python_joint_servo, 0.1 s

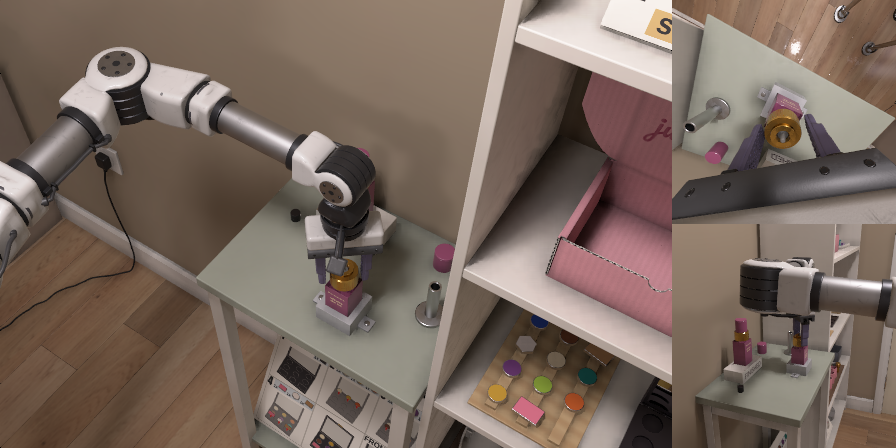R joints -25 94 92 101 86 87 -128, 706 -218 116, 0 0 -100, -80 60 0, 56. Torso joints 631. Camera 217 -721 1095, 43 46 -77, 73 -68 0
arm.servo_j([-0.439, 1.642, 1.612, 1.756, 1.509, 1.520, -2.236])
arm.gripper.move(0.056)
torso.move(0.631)

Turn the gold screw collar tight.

arm.servo_j([-0.439, 1.644, 1.613, 1.756, 1.508, 1.519, -2.288])
arm.gripper.move(0.040)
